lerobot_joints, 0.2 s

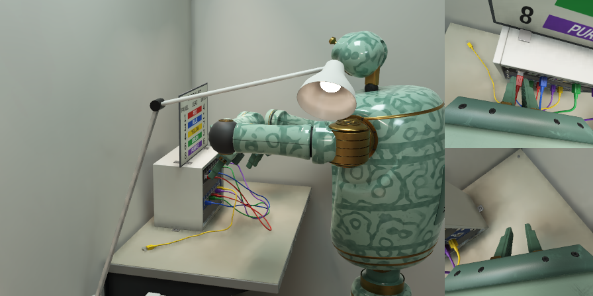R joints 54 49 -47 108 75 -106 -94, 561 -304 952, 49 -10 -87, -18 -98 1, 26. L joints 96 14 -95 98 89 -110 -47, 550 30 1002, 55 12 -82, 22 -98 0, 13. Torso joints 326. Base. Camera -279 1590 1534, 44 -86 -24, -89 -46 0
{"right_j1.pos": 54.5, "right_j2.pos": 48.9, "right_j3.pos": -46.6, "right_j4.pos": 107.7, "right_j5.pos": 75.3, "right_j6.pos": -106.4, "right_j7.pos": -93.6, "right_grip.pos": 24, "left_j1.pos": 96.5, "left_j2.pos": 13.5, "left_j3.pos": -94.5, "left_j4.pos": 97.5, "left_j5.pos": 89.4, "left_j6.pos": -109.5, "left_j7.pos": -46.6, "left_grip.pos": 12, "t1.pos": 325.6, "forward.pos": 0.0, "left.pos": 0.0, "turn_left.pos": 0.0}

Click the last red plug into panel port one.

{"right_j1.pos": 54.5, "right_j2.pos": 48.8, "right_j3.pos": -46.6, "right_j4.pos": 107.5, "right_j5.pos": 75.3, "right_j6.pos": -106.3, "right_j7.pos": -93.8, "right_grip.pos": 24, "left_j1.pos": 96.0, "left_j2.pos": 13.5, "left_j3.pos": -94.2, "left_j4.pos": 95.9, "left_j5.pos": 88.3, "left_j6.pos": -108.6, "left_j7.pos": -48.6, "left_grip.pos": 0, "t1.pos": 325.5, "forward.pos": 0.0, "left.pos": 0.0, "turn_left.pos": 0.0}
